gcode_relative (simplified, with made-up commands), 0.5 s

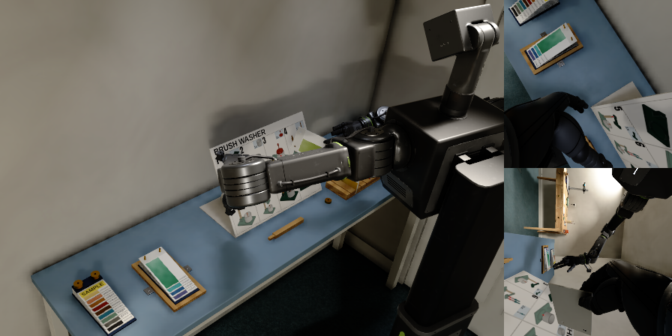R 432 27 283, 50 70 -51, -58 71 40, 0, tips 12 33 104, 20 44 105, 5 44 106, -8 35 47, -18 35 43. L 409 350 185, 44 -69 -57, 13 -58 80, 81, tips 13 11 103, 19 -89 104, 5 -90 105, -9 -34 55, -18 -33 50. Base. Camera -639 964 1157, 69 -43 -58, -48 -88 8

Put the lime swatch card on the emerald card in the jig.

T1 G91 G1 X-2.1 Y50.6 Z1.5 A2.4 B0.0 C2.0 S0.0
T2 G91 G1 X43.1 Y-102.5 Z64.8 A-13.7 B-8.3 C3.3 S80.6
